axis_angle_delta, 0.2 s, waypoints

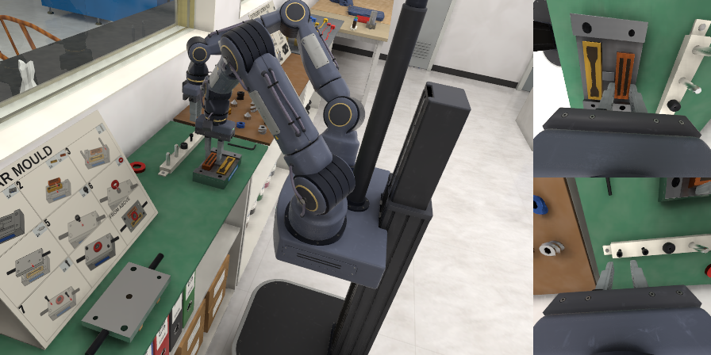R 542 -185 87, 0 0 -100, 0 100 0, 30. L 419 -45 44, 0 0 -100, 100 1 0, 26. Base. Camera 45 984 724, 16 -81 -56, -95 -27 13

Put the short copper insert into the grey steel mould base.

left position: 0.0 0.0 -0.4; rotation: 0.79 -0.30 0.54 0.3; gripper: 0.1
base: 0.0 0.0 0.0
